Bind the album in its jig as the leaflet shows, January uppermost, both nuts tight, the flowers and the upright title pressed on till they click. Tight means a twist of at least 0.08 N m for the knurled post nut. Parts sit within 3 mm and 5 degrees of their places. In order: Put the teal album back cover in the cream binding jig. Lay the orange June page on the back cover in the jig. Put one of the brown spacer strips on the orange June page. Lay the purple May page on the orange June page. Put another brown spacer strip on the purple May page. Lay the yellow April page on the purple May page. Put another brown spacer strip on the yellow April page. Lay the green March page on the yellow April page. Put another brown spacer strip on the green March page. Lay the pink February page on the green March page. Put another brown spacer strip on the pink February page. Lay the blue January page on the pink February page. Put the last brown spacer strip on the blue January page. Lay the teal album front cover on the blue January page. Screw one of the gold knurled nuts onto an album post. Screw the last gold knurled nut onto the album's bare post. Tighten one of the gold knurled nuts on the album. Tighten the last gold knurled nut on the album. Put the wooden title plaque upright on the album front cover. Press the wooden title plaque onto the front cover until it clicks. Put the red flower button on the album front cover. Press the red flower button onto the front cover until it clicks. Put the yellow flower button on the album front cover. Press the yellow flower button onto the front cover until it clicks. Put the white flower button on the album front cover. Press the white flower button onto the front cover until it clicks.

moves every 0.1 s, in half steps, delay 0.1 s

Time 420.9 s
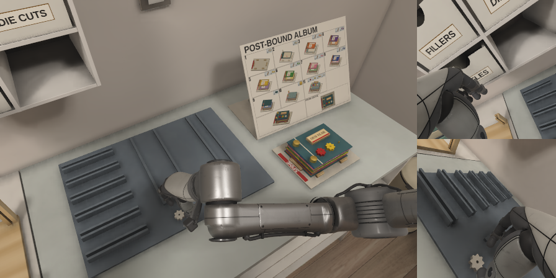C548 R484665339500600500420500560022t515524622i517577623m507547580r489543572e590637322 L418578316500600500566500425103t509510633i525388635m507387635r489387631e421553212

R502520500
R502520500
R502516500e502496508
R502512500e503492516
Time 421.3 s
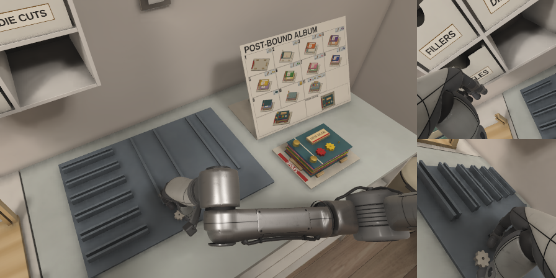C548 R484670339500600500421500561022t515524622i517577623m507547580r489543572e591638321 L418578316500600500566500425103t509510633i525388635m507387635r489387631e421553212

R504508500e503494512
Re500498504
R502502500
R502502500t500502500i500499501
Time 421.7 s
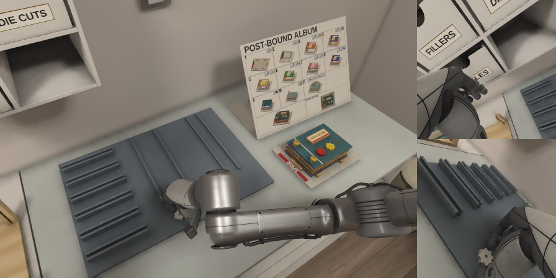C548 R484672339500600500421500561022t515524622i517577623m507547580r489543572e592637323 L418578316500600500566500425103t509510633i525388635m507387635r489387631e421553212

Rt501505500i501496501
hold
Rt501505500i501495500
Rt501504500i500495500
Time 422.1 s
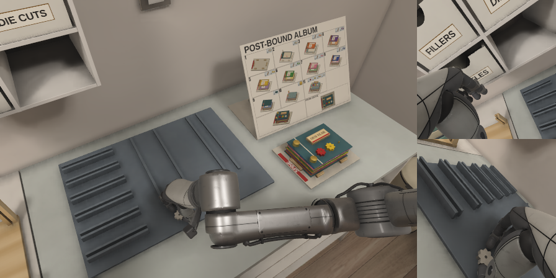C548 R484672339500600500421499561016t516528622i518574623m507547580r489543572e592637323 L418578316500600500566500425103t509510633i525388635m507387635r489387631e421553212

Rt501504500
Rt501504500i500496500
Rt501504500i501496500
Rt500501500i500499500r500500499
Rt500502499i500498499m500500497r500500497
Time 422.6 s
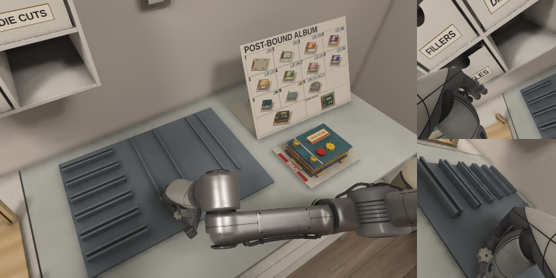C548 R484672339499600500421499561010t517533622i518571623m507547580r489543572e592637323 L418578316500600500566500425103t509510633i525388635m507387635r489387631e421553212

Rt500503499i500497499
R504500498m500500496r500500497
R504496498m500500497r500500497
R502492500
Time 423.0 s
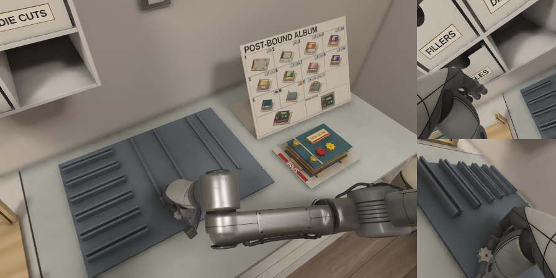C548 R484672339500600500421500561009t517533622i518571623m507547576r489544569e592637323 L418578316500600500566500425103t509510633i525388635m507387635r489387631e421553212

R502488500r500501498
R502480500
R502474500
R502468500
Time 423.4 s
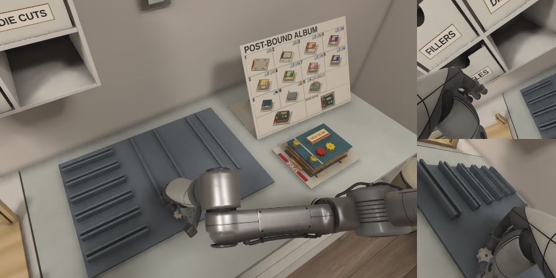C548 R484670339500600500421500561009t517533622i518570623m507547574r489544566e591636323 L418578316500600500566500425103t509510633i525388635m507387635r489387631e421553212

R502466500
R502472500
R502480500
hold
